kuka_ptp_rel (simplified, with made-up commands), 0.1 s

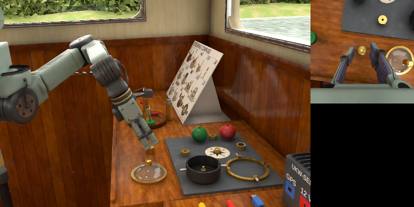R joints -53 106 77 140 95 86 -90, 610 -107 872, 43 0 -90, 0 -100 0, 42. Torso joints 579. Base. Camera 437 -937 1266, 22 92 -32, 97 -25 -4

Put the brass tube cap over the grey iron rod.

PTP_REL {A1 0.04, A2 -0.28, A3 0.97, A4 0.43, A5 0.96, A6 -0.34, A7 -0.47}
